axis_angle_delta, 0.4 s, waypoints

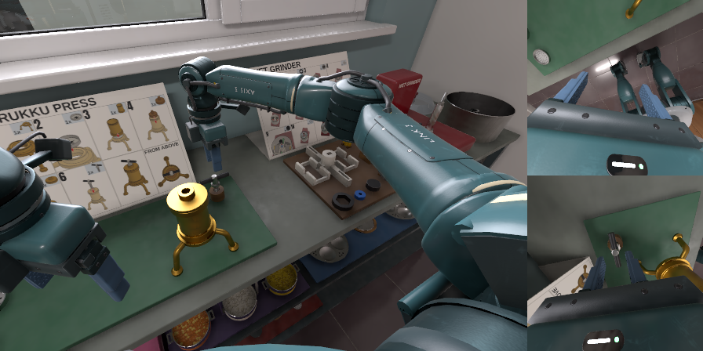R 588 -165 139, 0 0 -100, -100 -2 0, 36. L 326 86 229, 0 -1 -100, -61 -80 0, 92. Base. Camera 103 -40 513, 66 -36 -66, -48 -88 0

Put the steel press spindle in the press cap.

right position: 0.0 0.2 -0.9; rotation: -0.07 -0.24 -0.97 1.8
left position: -2.9 3.4 -0.4; rotation: 0.52 0.85 0.07 0.6
base: 0.0 0.0 0.0
